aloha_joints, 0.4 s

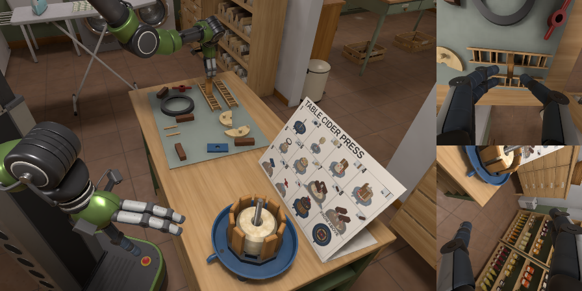R joints -7 -17 133 0 -106 0, 458 -169 295, 76 10 -64, 63 9 77, 126, tips 0 -75 146, 12 74 147, -12 74 147. L joints 61 26 61 -37 -70 -110, 306 750 144, 0 -1 -100, -55 84 0, 35, tips 0 27 145, 12 -25 147, -12 -25 147. Torso joints 822. Base. Camera 639 -407 773, -18 72 -67, 97 25 1
[1.061, 0.455, 1.064, -0.646, -1.229, -1.923, 0.28, 0.000, 0.027, 0.145, 0.012, -0.025, 0.147, -0.012, -0.025, 0.147, -0.130, -0.289, 2.319, 0.002, -1.849, -0.004, 1.00, 0.000, -0.075, 0.146, 0.012, 0.074, 0.147, -0.012, 0.074, 0.147, 0.822, 0.000, 0.000, 0.000]

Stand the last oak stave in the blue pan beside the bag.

[1.061, 0.454, 1.057, -0.651, -1.219, -1.915, 0.28, 0.000, 0.027, 0.145, 0.012, -0.026, 0.147, -0.012, -0.026, 0.147, -0.132, -0.289, 2.319, 0.001, -1.849, -0.002, 1.00, 0.000, -0.075, 0.146, 0.012, 0.074, 0.147, -0.012, 0.074, 0.147, 0.822, 0.000, 0.000, 0.000]
